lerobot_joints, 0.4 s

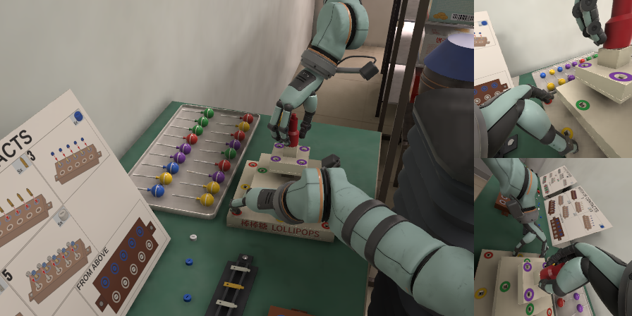R joints 49 50 -72 127 51 -75 76, 358 -75 948, -1 -1 -100, 79 61 -1, 25, tips 14 22 104, 21 59 105, 5 60 105. L joints 22 28 -54 96 32 -42 72, 399 4 834, -8 -54 -84, -98 20 -3, 81, tips 14 7 103, 20 -88 105, 5 -90 105. Torso joints 356. Base. Camera 403 713 1398, 6 -84 -54, -100 -8 2
{"right_j1.pos": 49.3, "right_j2.pos": 50.1, "right_j3.pos": -72.0, "right_j4.pos": 127.0, "right_j5.pos": 50.8, "right_j6.pos": -75.4, "right_j7.pos": 76.0, "right_grip.pos": 31, "right_thumb_x.pos": 14.0, "right_thumb_y.pos": 21.8, "right_thumb_z.pos": 104.4, "right_index_x.pos": 20.6, "right_index_y.pos": 59.5, "right_index_z.pos": 105.2, "right_middle_x.pos": 4.9, "right_middle_y.pos": 59.8, "right_middle_z.pos": 104.9, "left_j1.pos": 21.8, "left_j2.pos": 28.2, "left_j3.pos": -53.6, "left_j4.pos": 95.7, "left_j5.pos": 31.7, "left_j6.pos": -41.7, "left_j7.pos": 71.9, "left_grip.pos": 100, "left_thumb_x.pos": 14.4, "left_thumb_y.pos": 6.8, "left_thumb_z.pos": 103.1, "left_index_x.pos": 20.0, "left_index_y.pos": -87.9, "left_index_z.pos": 104.7, "left_middle_x.pos": 5.5, "left_middle_y.pos": -89.9, "left_middle_z.pos": 105.3, "t1.pos": 355.5, "forward.pos": 0.0, "left.pos": 0.0, "turn_left.pos": 0.0}

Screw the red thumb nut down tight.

{"right_j1.pos": 62.9, "right_j2.pos": 56.0, "right_j3.pos": -83.0, "right_j4.pos": 117.2, "right_j5.pos": 79.8, "right_j6.pos": -42.1, "right_j7.pos": 11.2, "right_grip.pos": 23, "right_thumb_x.pos": 13.1, "right_thumb_y.pos": 25.2, "right_thumb_z.pos": 104.4, "right_index_x.pos": 19.6, "right_index_y.pos": 54.2, "right_index_z.pos": 105.2, "right_middle_x.pos": 4.9, "right_middle_y.pos": 58.1, "right_middle_z.pos": 105.0, "left_j1.pos": 21.5, "left_j2.pos": 28.0, "left_j3.pos": -53.7, "left_j4.pos": 95.3, "left_j5.pos": 30.8, "left_j6.pos": -41.1, "left_j7.pos": 71.6, "left_grip.pos": 99, "left_thumb_x.pos": 7.6, "left_thumb_y.pos": 4.4, "left_thumb_z.pos": 102.9, "left_index_x.pos": 20.0, "left_index_y.pos": -88.4, "left_index_z.pos": 104.5, "left_middle_x.pos": 4.1, "left_middle_y.pos": -87.8, "left_middle_z.pos": 105.6, "t1.pos": 355.2, "forward.pos": 0.1, "left.pos": 0.0, "turn_left.pos": 0.0}
